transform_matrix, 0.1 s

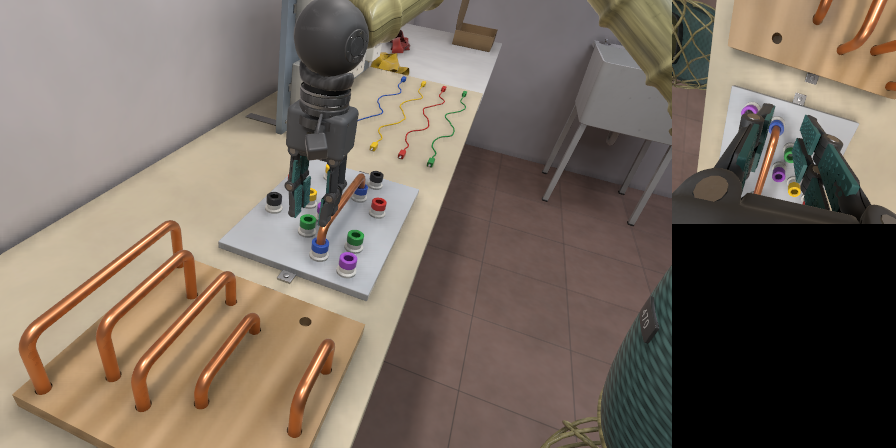R 646 14 121, -1 0 -100, 100 8 -1, 34. Camera 415 516 479, 29 -76 -58, -89 -43 12
matrix: -0.081 0.997 -0.009 0.646 0.997 0.081 -0.001 0.014 0.000 -0.009 -1.000 0.121; gripper: 0.034

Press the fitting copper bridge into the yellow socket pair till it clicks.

matrix: -0.081 0.997 -0.009 0.642 0.997 0.081 0.005 0.077 0.006 -0.008 -1.000 0.121
